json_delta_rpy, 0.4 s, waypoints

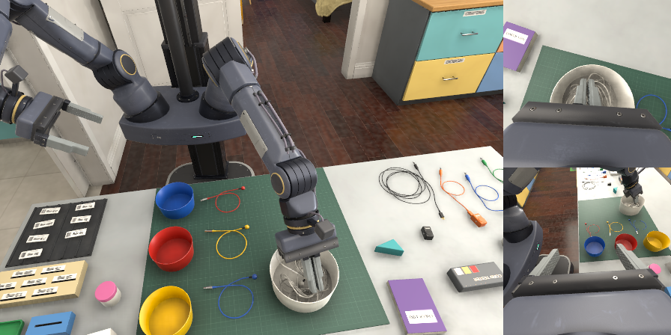R 491 -92 251, -10 82 -56, 99 13 1, 110. L 751 393 47, 56 18 -81, 31 -95 0, 3. Camera 1031 301 647, -72 -5 -69, -2 100 -5

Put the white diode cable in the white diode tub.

{"right": {"position": {"x": -0.2, "y": 0.2, "z": 0.1}, "rotation": {"roll": 0.0, "pitch": -0.1, "yaw": 0.0}}, "left": {"position": {"x": -9.3, "y": 17.2, "z": -10.1}, "rotation": {"roll": 0.0, "pitch": -0.1, "yaw": 0.0}}}
